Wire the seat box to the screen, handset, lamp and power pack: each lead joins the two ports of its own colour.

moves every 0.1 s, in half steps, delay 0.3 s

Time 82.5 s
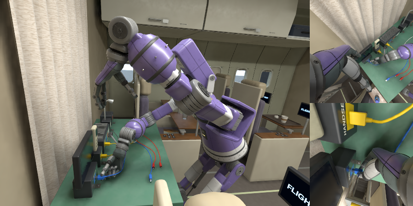C517 R449631397464509407502600509001t515536624i516558625m507546563r490543555e492608507 L469539385535593513593466489096t515512623i521394624m504394625r487393622e530532379

R489492498503502503500
hold
hold
hold
hold
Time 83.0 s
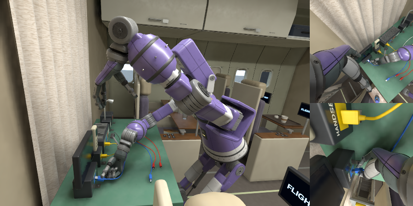C517 R448632397459507409504600506000t513541623i528559626m507546563r490543555e494610506 L469539385535593513593466489096t515512623i521394624m504394625r487393622e530532379

R497490497t505512495i491481492
R499490499t505510496i490483493
R501494501500498503500t506508497i493483494
R507502504500496503500i499484494
R510504507499488501500t508510497
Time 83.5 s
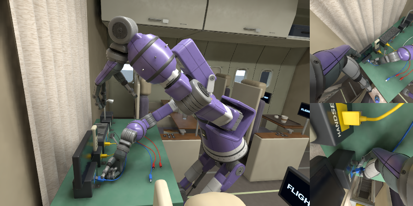C517 R448632397458507409504600506000t511543622i526559627m507546563r490543555e494610506 L469539385535593513593466489096t515512623i521394624m504394625r487393622e530532379

R510506510500478500500t506511497i501486495
R506504508500478500500t505511497
R505504507500482500500t504511497
R506504503500488500500t503511497
R503502503500492500500i502488496
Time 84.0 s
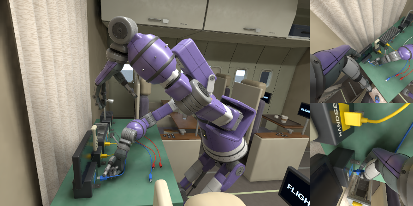C517 R450632398468506406502600506001t508536624i516558626m507546563r490543555e492609510 L469539385535593513593466489096t515512623i521394624m504394625r487393622e530532379

hold
hold
hold
hold
hold
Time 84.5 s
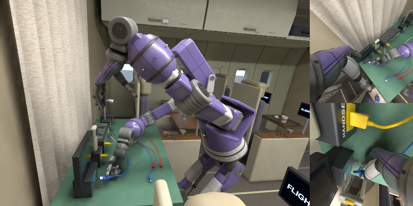C517 R451632399475506403501600506000t506536623i516557626m507546563r490543555e492608511 L469539385535593513593466489096t515512623i521394624m504394625r487393622e530532379

Rt506517495i503484494m500499500r500500501
Rt506520493i503482492
hold
Ri502483493
Rt510516495
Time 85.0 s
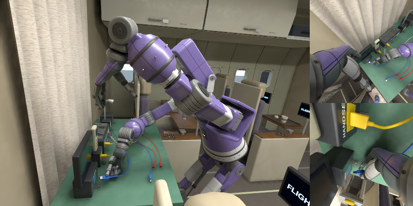C517 R451632399475506403501600506000t505537623i517556626m507545563r490543556e492608511 L469539385535593513593466489096t515512623i521394624m504394625r487393622e530532379

hold
hold
hold
hold
R509496502t511512498i501490496r500500499
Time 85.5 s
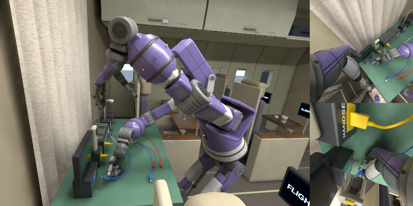C517 R451632399475506403502600506000t500540621i518553624m507545563r490543556e492608511 L469539385535593513593466489096t515512623i521394624m504394625r487393622e530532379

R519488504503500500500t511510499i500492497
R536480508507500501500t512508499i500493497
R550472514511500502500t512507499i500494497
R559472519527502506500t511507499i500494498
R559472525541502508500
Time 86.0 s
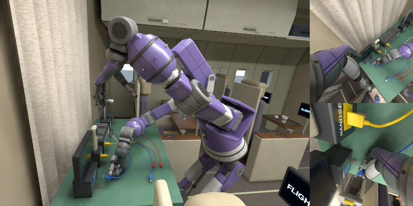C517 R454631400475507403502600507000t501539622i518554625m507545563r490543555e492608512 L468539385535593513593466489096t515512623i521394624m504394625r487393622e530532379

R556474525550502511500t508508499
R551480525553502513500i501492497
R548482522554502512500r500500501
R546484521554502512500m500500501e483442433
R546484521556502511500t506509498e483426430
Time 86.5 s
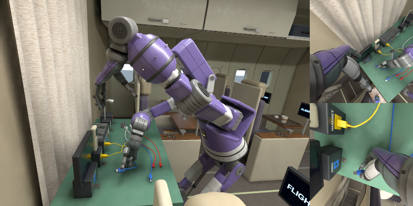C517 R469625406472538412494591541000t506536624i516557626m507545563r490543555e487600508 L469539385535593513593466489096t515512623i521394624m504394625r487393622e530532379

R545488522556504511500e487416428
R539490525556504511500e496414428
R539494528556502511500t505508498i501492498e504416428
R532500533554502509500e512426434
R526508537556504508500r500499501e519448438
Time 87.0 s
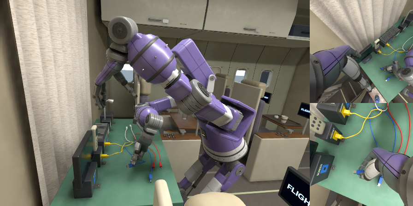C517 R480623413464570439487561578000t507536624i516557626m507545564r490543556e484582491 L469539385535593513593466489096t515512623i521394624m504394625r487393622e530532379

R513520539554504509500e521468448
R503532538553502508500e522474452
R497538533546502507500e524478454
R497540524536502506500e524490459
R498542514521502503500e519512471
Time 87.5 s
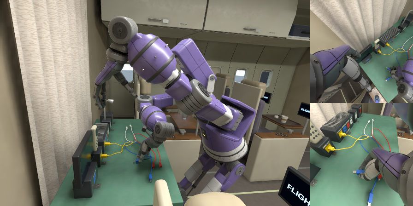C517 R485627424456587478486517597000t507535624i517557626m507545564r490542557e488570477 L469539385535593513593466489096t515512623i521394624m504394625r487393622e530532379

R499540507e508528491
R500530503503500500500e504526498
R501520501e503518500
R501508499
hold
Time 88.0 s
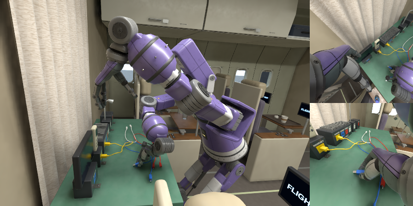C517 R484636429454588494487500599000t507535624i517557626m507545564r490542557e492571471 L469539385535593513593466489096t515512623i521394624m504394625r487393622e530532379

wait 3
Rt502504499i500496498
R500500500t499500500i500499500
Rt500499500i500501500
Rt500498500i500501500
Rt501498500i500502500
